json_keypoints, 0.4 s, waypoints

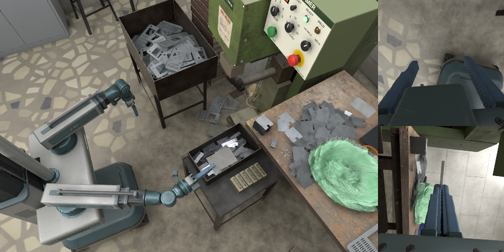R 704 -303 889, 97 24 3, -3 0 100, 1. L 446 313 643, 1 0 -100, 34 -94 0, 80. Camera 494 -677 2008, 15 47 -87, 93 -37 -5
{"right": {"points": [587.9, -332.5, 885.0, 704.6, -303.5, 878.5, 703.9, -303.4, 899.1]}, "left": {"points": [445.0, 312.1, 763.3, 462.3, 265.5, 643.3, 428.8, 359.7, 643.4]}}

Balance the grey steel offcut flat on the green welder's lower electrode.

{"right": {"points": [656.4, -202.1, 888.3, 767.9, -157.0, 883.7, 766.9, -157.0, 903.7]}, "left": {"points": [444.9, 312.2, 763.4, 462.3, 265.5, 643.3, 428.7, 359.7, 643.5]}}
